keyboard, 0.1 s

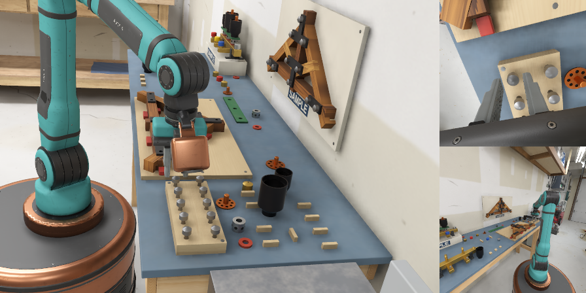R -46 497 876, 0 100 1, 98 0 20, 29. Base. Camera 560, 5 44 90, 99 -10 0

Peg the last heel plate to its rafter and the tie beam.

> d1 f1 w1
